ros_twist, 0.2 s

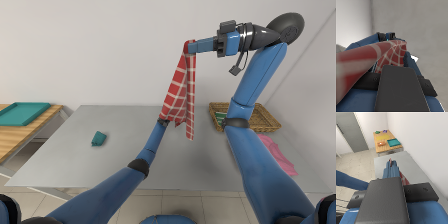R 516 -77 1514, 25 95 -21, 97 -23 9, 2. L 595 -53 1261, -10 -39 92, -2 92 39, 66. Base. Head 0 42. Camera 114 0 1601, 74 0 -67, 0 -100 0

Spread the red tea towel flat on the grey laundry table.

right_twist: {linear: {x: -0.013, y: 0.004, z: 0.002}, angular: {x: 0.00, y: 0.00, z: 0.00}}
right_gripper: {position: 0.000}
left_twist: {linear: {x: 0.003, y: 0.004, z: 0.007}, angular: {x: -0.01, y: 0.00, z: -0.01}}
left_gripper: {position: 0.066}
cmd_vel: {linear: {x: 0.000, y: 0.000}, angular: {z: 0.00}}
head: {pan: 0.00, tilt: 0.00}
